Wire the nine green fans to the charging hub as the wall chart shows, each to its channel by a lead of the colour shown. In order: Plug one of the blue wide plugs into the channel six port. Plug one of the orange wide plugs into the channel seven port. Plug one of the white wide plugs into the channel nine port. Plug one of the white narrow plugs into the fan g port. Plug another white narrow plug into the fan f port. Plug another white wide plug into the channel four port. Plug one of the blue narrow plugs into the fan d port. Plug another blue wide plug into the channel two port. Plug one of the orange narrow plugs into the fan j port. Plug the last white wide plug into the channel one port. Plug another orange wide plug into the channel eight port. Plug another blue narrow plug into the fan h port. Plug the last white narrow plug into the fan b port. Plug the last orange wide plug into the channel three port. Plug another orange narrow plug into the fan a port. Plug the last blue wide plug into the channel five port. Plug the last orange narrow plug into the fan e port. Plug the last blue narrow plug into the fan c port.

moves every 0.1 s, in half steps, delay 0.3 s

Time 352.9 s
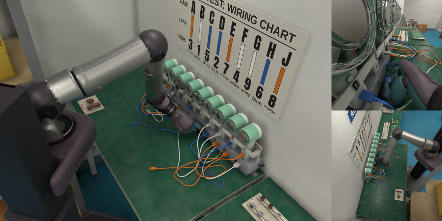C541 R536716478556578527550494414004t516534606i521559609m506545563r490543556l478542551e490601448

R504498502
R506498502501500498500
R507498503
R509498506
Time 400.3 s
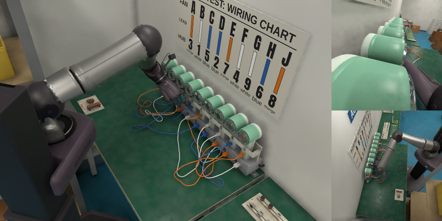C541 R521702506546587520546496411002t517533607i518556610m507545562r490543555l478542551e486601454

Rt500490500i499514498m500499505r500498504l500498504
R499498497t500493500i499510498m500498507r500499503l500499503
Rt501500499i499506498m500498508r500498507l501498506
R497496497t501503499i500500499m500500506r500499504
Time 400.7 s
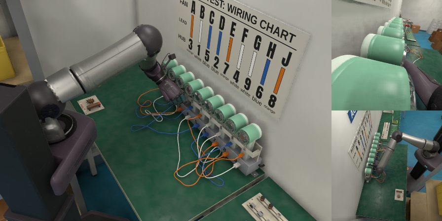C541 R521702506546587520546496411009t516528608i518560610m507545562r490543556l478542551e486600454

R490486494m500500505l500500503
R478474485i500499500r500500502l500500502
R456462471r500500502l500500502
R436456457t499493500i499506500r500500502
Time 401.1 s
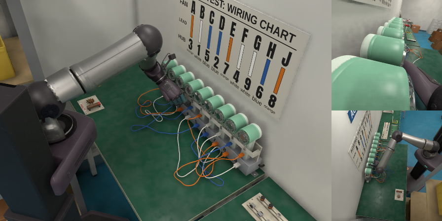C541 R521701505546587520546496411015t517526607i517568608m507543572r490541562l479539557e486600454

R416454440498500504500t498487506i498517509r500500502
R405456427497500507500t498483514i498520517e495438464
R395456414495500513500t500483516e499440454
R389458405492500519500t500489511r500500501
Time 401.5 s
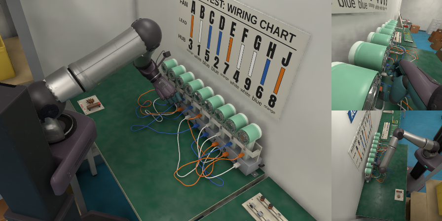C541 R514696501546587520546496411019t517523607i517570608m507543574r490541564l478539559e485595452

R385460401491498522500t500494505i500502502
R384462399491498522500t500498501
R385462399491498522500t499499500
R390464404491500522500e492452451
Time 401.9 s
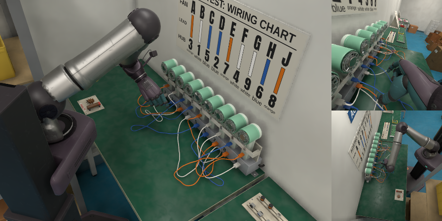C541 R497689488539590518547497412047t516504624i515589625m507543574r490541566l478539559e484584445

R410470418492500519500
R431478437494500515500
R459486462496500509500
hold
